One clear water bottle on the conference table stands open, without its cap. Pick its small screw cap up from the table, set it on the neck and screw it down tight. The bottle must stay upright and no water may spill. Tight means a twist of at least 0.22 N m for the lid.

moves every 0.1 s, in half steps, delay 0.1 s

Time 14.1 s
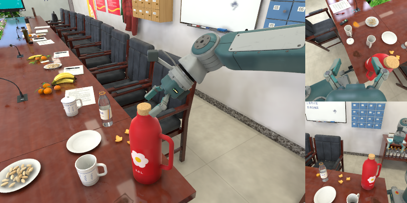C531 R497567357426567488484500599070

R506496504500500500500 B508469499
R510496506 B510458500
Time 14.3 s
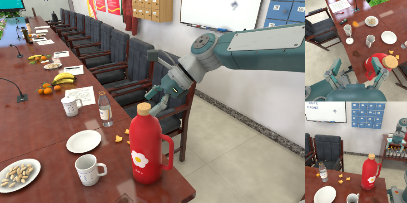C531 R498567359427567488484500599070

B511449500
B513442500
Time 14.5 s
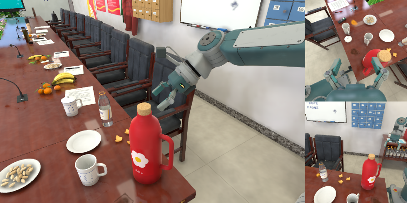C531 R504567365427567488484500599070

B514438500
B515436501
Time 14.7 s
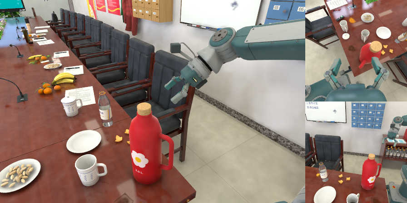C531 R514567375427567488484500599070

B515437501
B514439500
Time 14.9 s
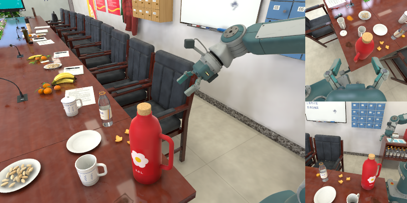C531 R524567385427567488484500599070

B513443500
B512449500
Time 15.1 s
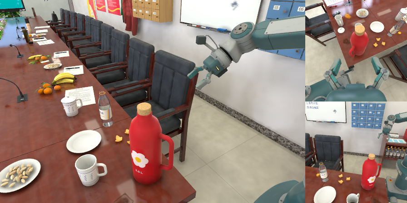C531 R534567394427567488484500599070

B510458500
B507468500
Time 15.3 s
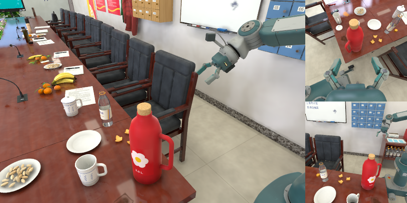C531 R543567403427567488484500599070

B505479500
B503490500
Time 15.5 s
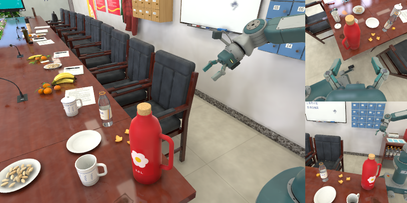C531 R549567408426567488484500599070

B504498500
B511501500
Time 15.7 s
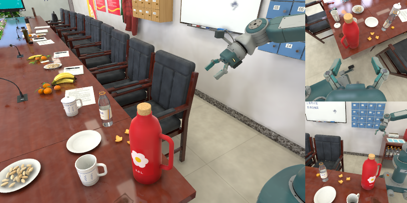C531 R550567410427567488484500599070

B521501500
B531499500
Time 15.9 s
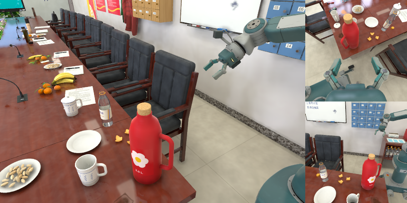C531 R548567411427567488484500599070

B540499500
B548499500
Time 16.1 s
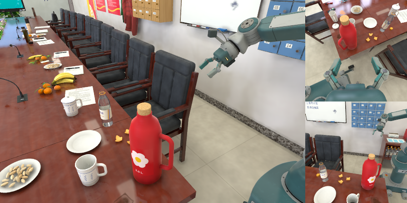C531 R545567416427567488484500599070

B554500500
B559501499
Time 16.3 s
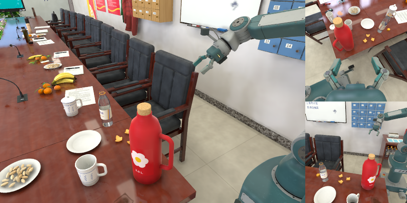C531 R540567425427567488484500599070

B564501499
B568501500
